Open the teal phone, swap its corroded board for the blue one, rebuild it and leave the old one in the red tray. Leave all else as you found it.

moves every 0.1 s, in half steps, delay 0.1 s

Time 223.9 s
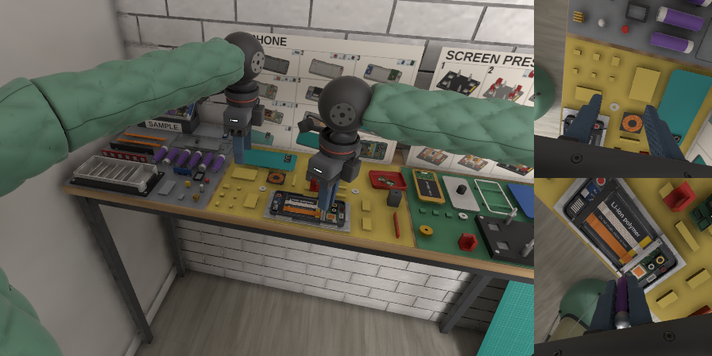C538 R532607366500600500573501569013e649554316 L489600399500600500521500598051e420544292

R502504497498612499500
R502504497498612499500e482484497
R501504496498612499500
R501504496501612498500e481482495
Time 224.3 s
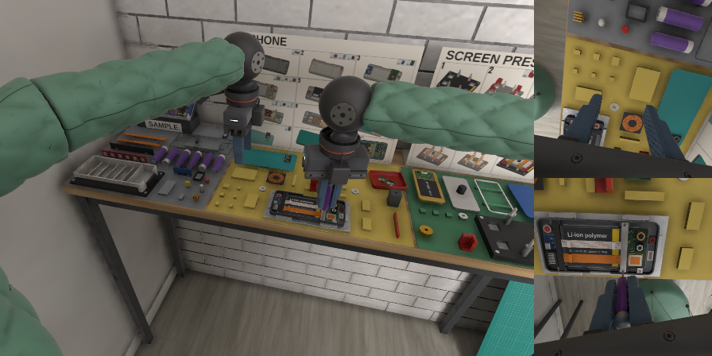C538 R532607366499600500599501484013e649548314 L489600399500600500521500598051e420544292

R501504496501612498500
R502504497500612500500e481482495
R501504498499614502500
R501504498500616500500e478478493
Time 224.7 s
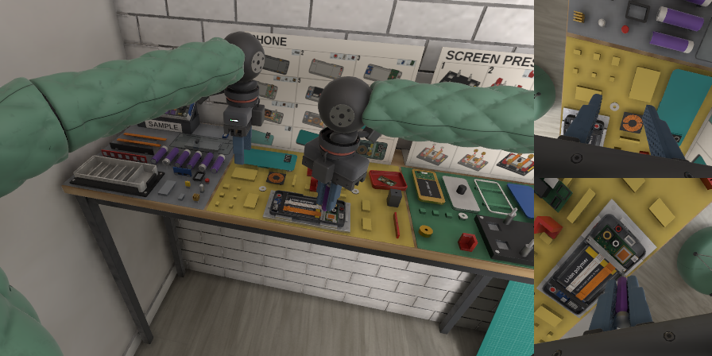C538 R532607366499600500564501423013e648543312 L489600399500600500521500598051e420544292

R501504498500618500500
R502504497500608500500e476476492
R502502497500562500500
R502498497
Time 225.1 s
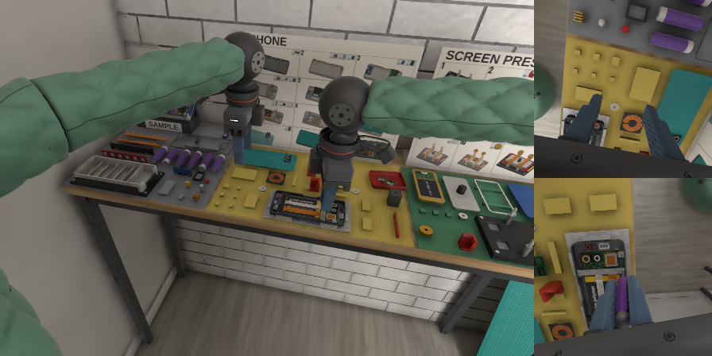C538 R532607366499600500486500401013e646535310 L489600399500600500521500598051e420544292

R502494497
R502488497500490500500
R502486497500454500500
R502490497500416500500e495538516
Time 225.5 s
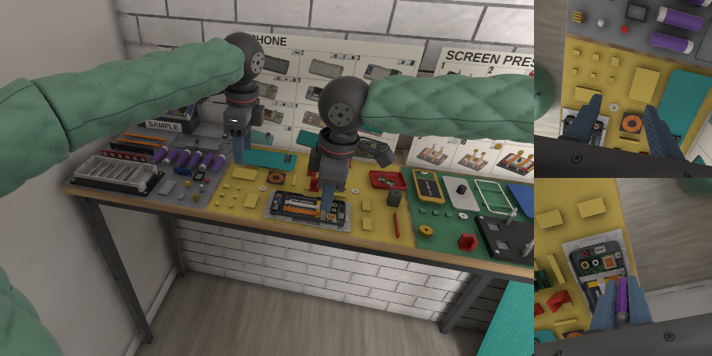C538 R532607366500600500479500402013e645534309 L489600399500600500521500598051e420544292

R501496498500398500500e494544518
R501496498500396500500
R501498496500394500500e495548516
R501496496500394500500
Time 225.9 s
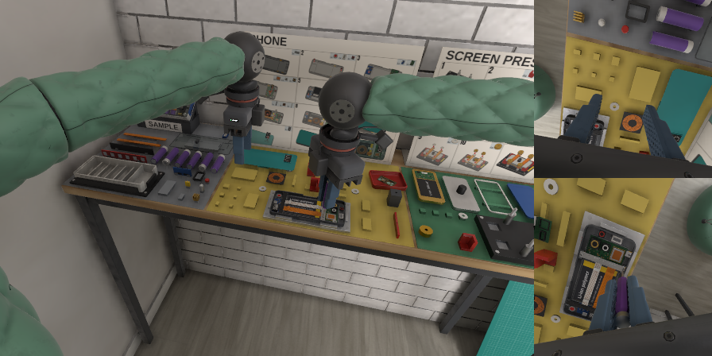C538 R532606366500600500555500416013e648542312 L489600399500600500521500598051e420544292

R500494497500394500500e493540512
R501496498500396500500
R502496497500394500500e490540513
R502498497500394500500e490536510
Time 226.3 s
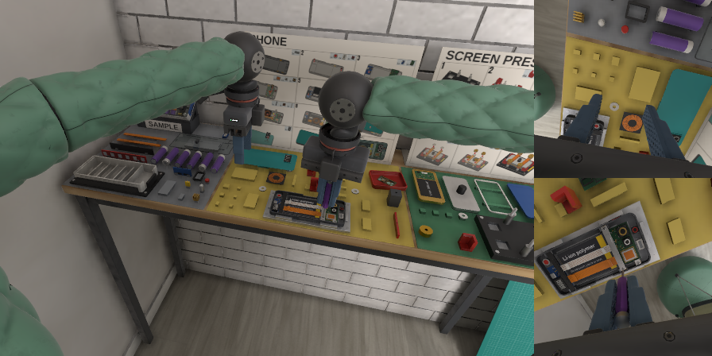C538 R532605366500600500595500470013e648547314 L489600399500600500521500598051e419544292

R501494498500394500500
R501496498500394500500e487536510
R501496496500394500500
R501496496502394501500e488530509
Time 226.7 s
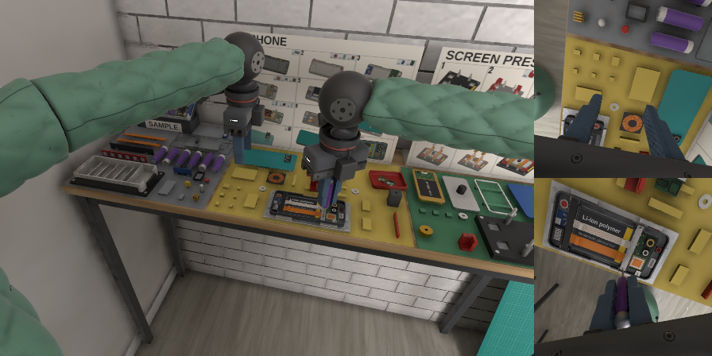C538 R532605366500600499589500547013e649552315 L489600399500600500521500598051e419544292

R502496497502394501500
R501494498500406500500e485524506
R501498498500442500500
hold
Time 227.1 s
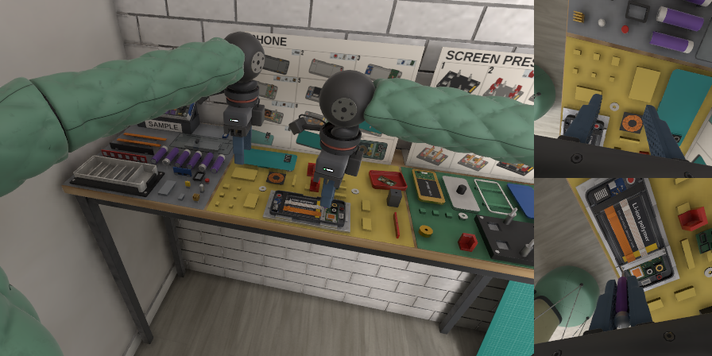C538 R532605366500600499527501596013e649557316 L489600399500600500521500598051e419544292

hold
R502496497500496500500
R502502497500482500500
R501508498500472500500
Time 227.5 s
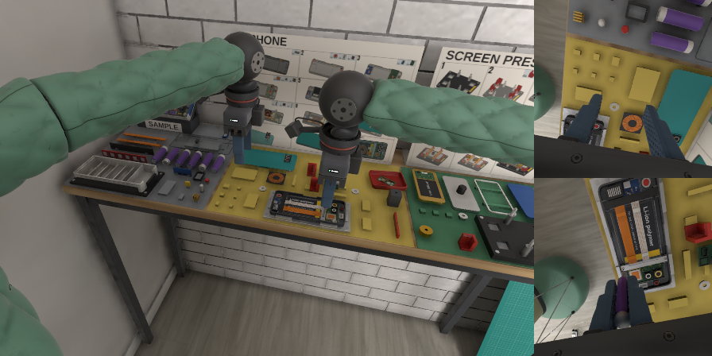C538 R533605366500600500523500597013e649557316 L489600399500600500521500598051e419544292

R501508498500480500500
R500504497
R501498498
hold
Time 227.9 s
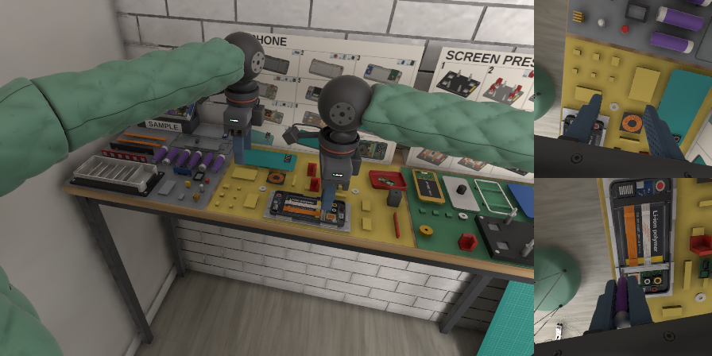C538 R532607366500600499510501600013e649559317 L489600399500600500521500598051e419544292

R500496497
hold
R501498496
R502498494
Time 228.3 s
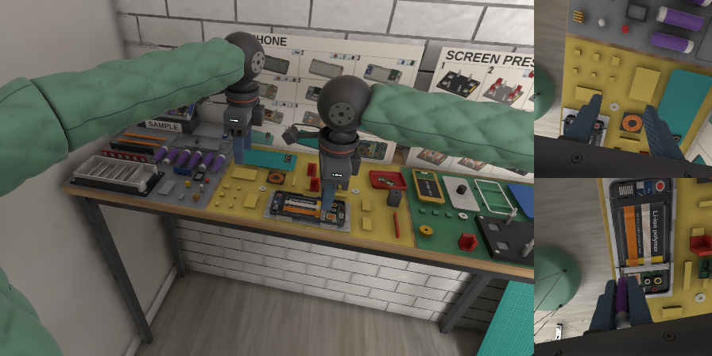C538 R532607367500600499510501600013e649559317 L489600399500600500521500598051e419544292

R504498495
R504498498500498500500
R503498500
R500496500
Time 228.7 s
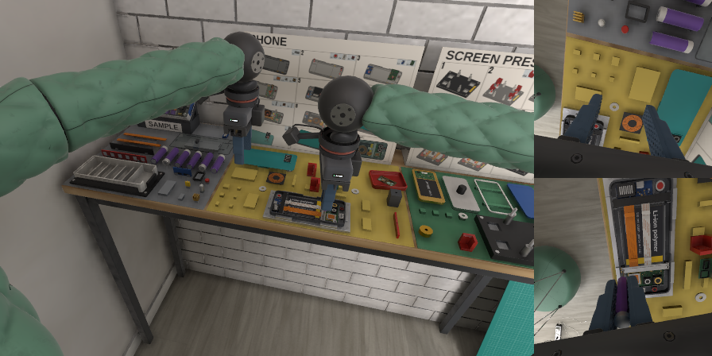C538 R533607366500600500509500600013e649559317 L489600399500600500521500598051e419544292

R500496497
hold
R501500496
R502502497
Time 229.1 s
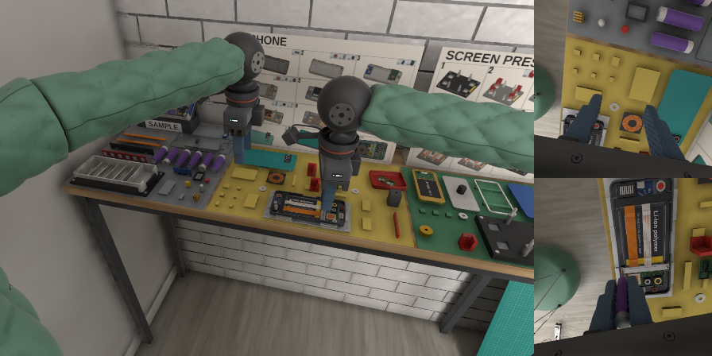C538 R532607366500600500509500600013e649559317 L489600399500600500521500598051e419544292

hold
hold
R501504498500540500500e487500500
R501504498500580500500
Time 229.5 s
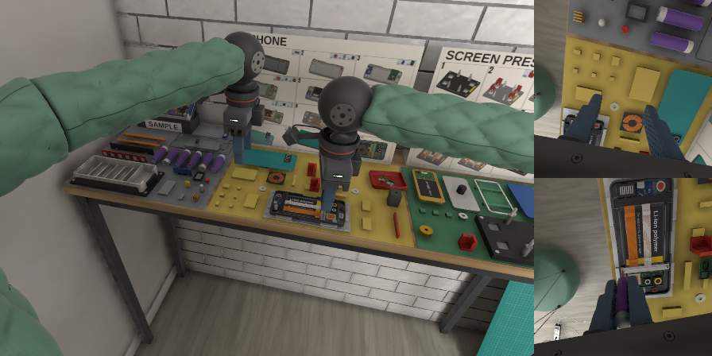C538 R532607366500600500512500599013e649558317 L489600399500600500521500598051e419544292

R501504498500596500500e486492499
R501504498500588500500
R501504498500558500500
hold
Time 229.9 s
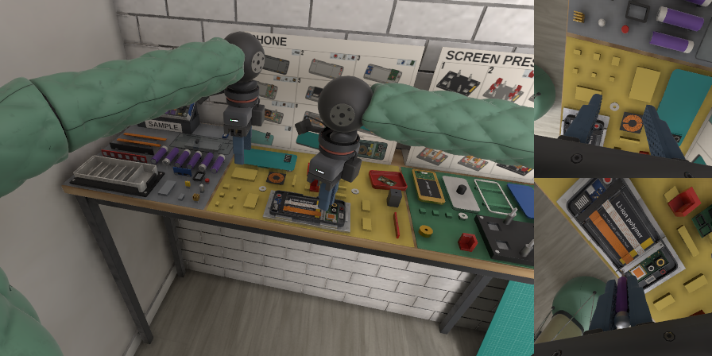C538 R532607366500600500569500572013e649555316 L489600399500600500521500598051e420544292

hold
hold
R502502497500488500500
R502500497500478500500
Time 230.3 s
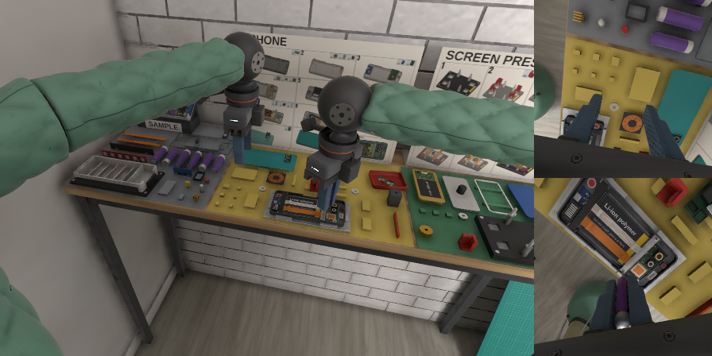C538 R532607366500600500572500569013e649555316 L489600399500600500521500598051e420544292

R502494497500484500500
R501488498500486500500
R502486507500454500500e486508502
R505490516500416500500e481518505
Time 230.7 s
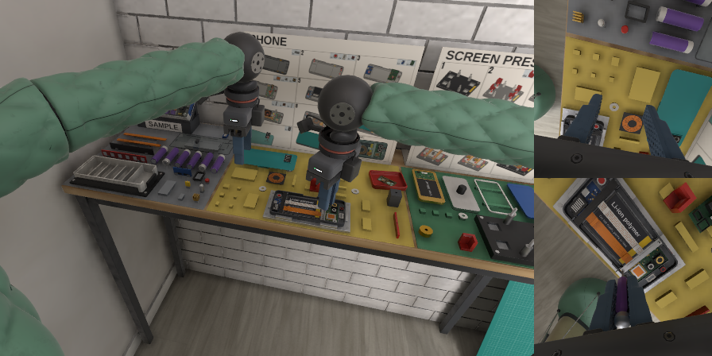C538 R533607367500600499563500578013e649556316 L489600399500600500521500598051e420544292

R506494522500398500500e480528507
R506496525502394501500e478532509
R507494523502396501500e480526507
R507494523502396501500e481522505
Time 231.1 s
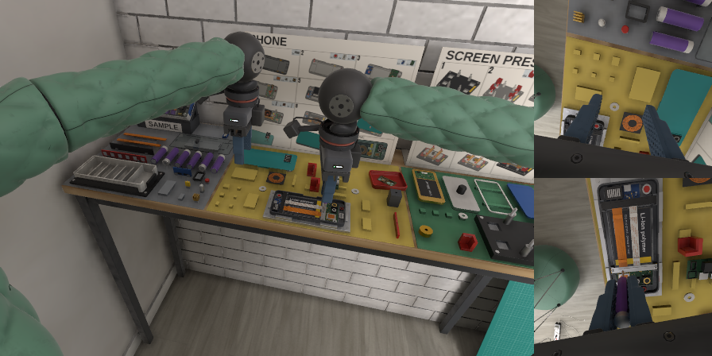C538 R533606371500600499499501600013e648559317 L489600399500600500521500598051e419544292

R507494520503394500500e478522506
R507494520501396498500e476522505
R506494522500396500500e476522505
R505496524500396500500e478520503
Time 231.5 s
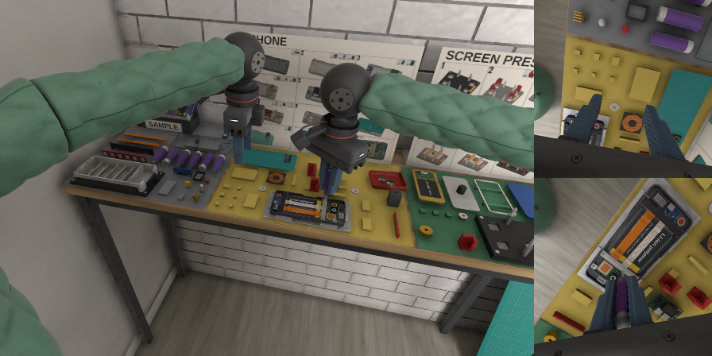C538 R535605377501600500429501570013e646562317 L489600399500600500521500598051e419544292

R507496523502394501500e476516505
R507494520502400501500
R504494511500438500500
hold
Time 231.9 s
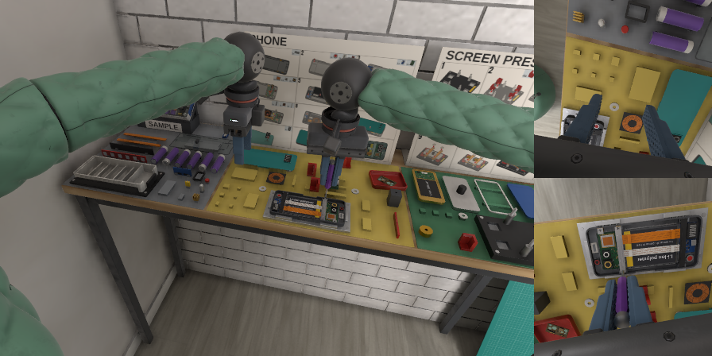C538 R536605382500600500400500495013e644564318 L489600399500600500521500598051e419544292

hold
R502496497502500501500
hold
hold
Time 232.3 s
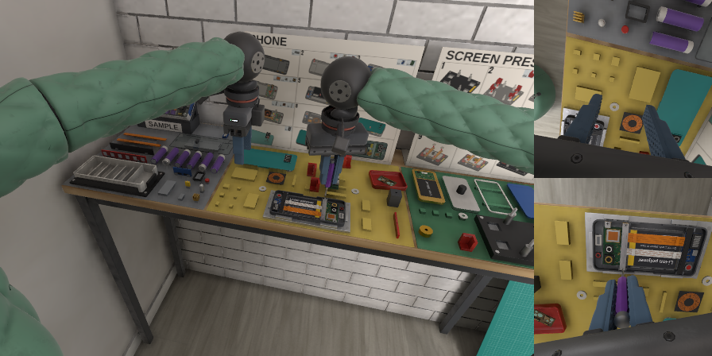C538 R536605382500600500400500491013e645564318 L489600399500600500521500598051e419544292

R501504498500498500500
R501510498500496500500
R501508498
R502502497
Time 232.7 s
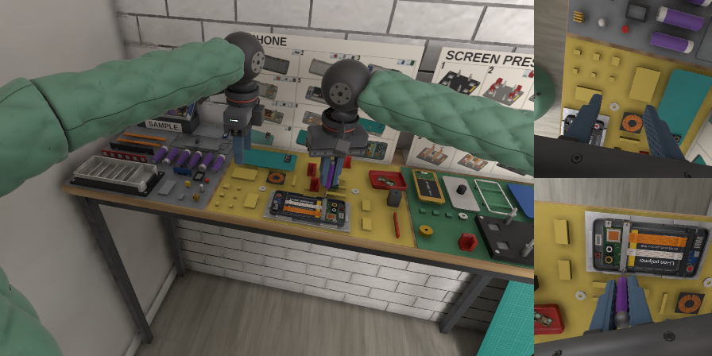C538 R536606383500600500401500490013e645565318 L489600399500600500521500598051e419544292

hold
R504498498
hold
R500496500
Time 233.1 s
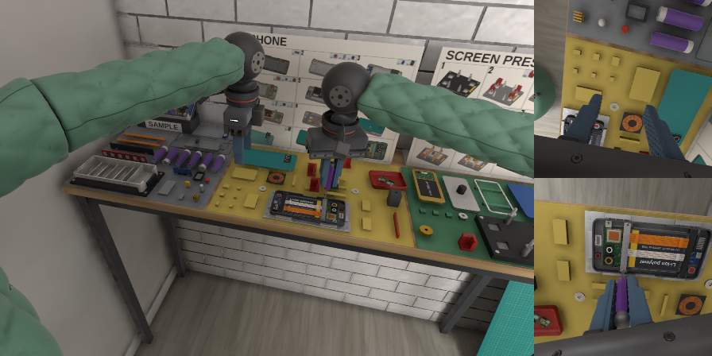C538 R536607383500600500401500489013e645566318 L489600399500600500521500598051e419544292

R497496498
R498496496
R502496494
hold
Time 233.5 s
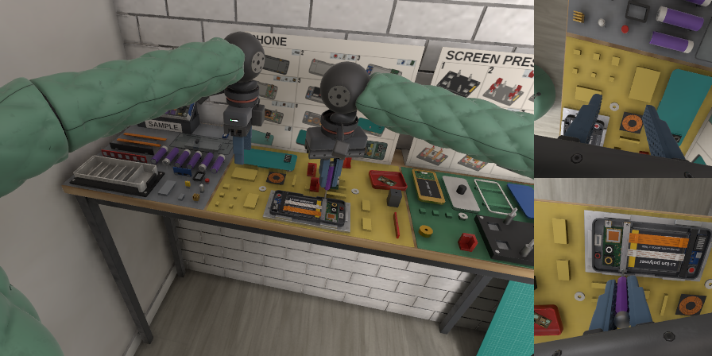C538 R536607383501600500401501490013e644566318 L489600399500600500521500598051e419544292

hold
R504496498
R501496498
R501498498
